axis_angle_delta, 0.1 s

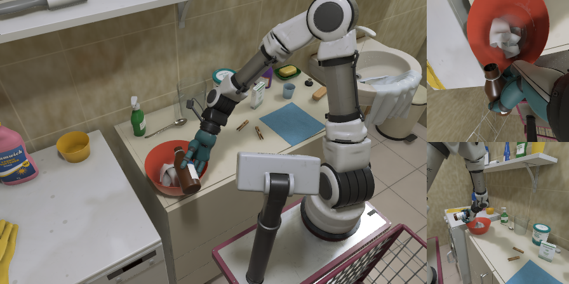R 567 232 169, -53 84 -12, 17 -4 -99, 46, tips 15 15 125, 20 74 126, 4 77 125, -13 74 121. Camera -14 513 934, 59 -39 -71, -53 -85 2

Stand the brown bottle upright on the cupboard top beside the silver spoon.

position: 0.0 0.0 0.0; rotation: -0.95 0.32 -0.03 0.1; gripper: 3.1; thumb: 0.1 2.4 -0.4; index: 0.0 -1.4 -0.3; middle: 0.0 -0.7 -0.1; ring: 0.0 -0.3 -0.1
